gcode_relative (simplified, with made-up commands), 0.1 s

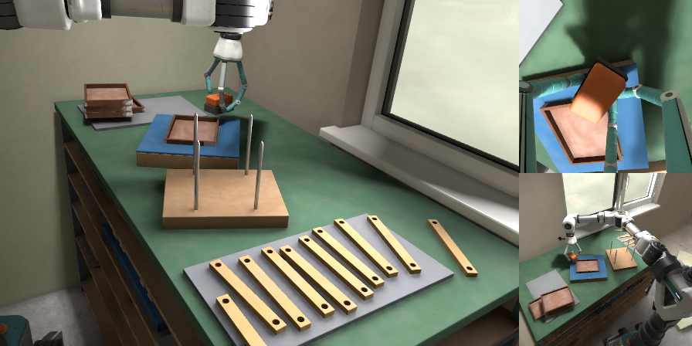R 430 -625 882, 0 7 -100, -77 -64 -5, 37, tips 0 -40 198, 7 16 194, -4 16 194. Base. Camera -809 -496 1290, 88 -18 -44, -16 -98 8

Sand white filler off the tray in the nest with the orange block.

G91 G1 X8.0 Y14.3 Z-3.8 A-0.5 B0.2 C3.5 S22.1
M100 (index) -0.8 -0.3 -0.9
